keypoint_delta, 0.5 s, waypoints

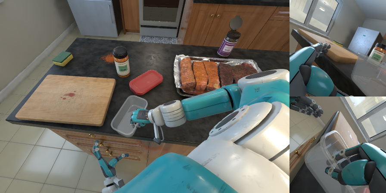R -33 421 188, -25 97 6, -94 -25 25, 0, tips 12 25 82, 18 34 83, 1 31 83, -8 31 80, -18 31 72. L -107 444 121, 32 4 95, 91 25 -32, 63, tips 10 24 70, 14 -87 70, 3 -88 71, -8 -88 68, -21 -83 54. Head -38 53. Camera 471, 0 80 60, 100 0 0

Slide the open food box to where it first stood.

R564501495502500506503500512t499518492i495490495m502495497r500498499l502499499 L500500500t500499500i500500500m500500500r500501500l500499499
